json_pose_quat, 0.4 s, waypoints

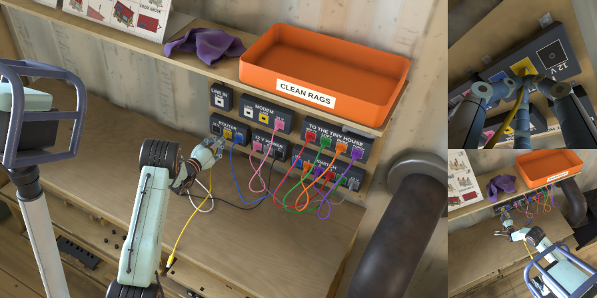R 696 195 140, 100 -10 0, 4 46 89, 2, tips 0 -8 147, 8 4 147, -8 5 147. Base. Camera -349 -456 1298, 61 37 -70, 52 -85 0
{"arm": {"position": [0.696, 0.195, 0.140], "rotation": [0.621, 0.396, 0.586, 0.339], "gripper": 0.002, "thumb": [0.000, -0.008, 0.147], "index": [0.008, 0.004, 0.147], "middle": [-0.008, 0.005, 0.147]}, "base": [0.000, 0.000, 0.000]}

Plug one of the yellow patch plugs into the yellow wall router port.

{"arm": {"position": [0.714, 0.194, 0.140], "rotation": [0.623, 0.399, 0.583, 0.336], "gripper": 0.034, "thumb": [0.000, 0.018, 0.128], "index": [-0.026, -0.014, 0.117], "middle": [0.025, -0.014, 0.117]}}
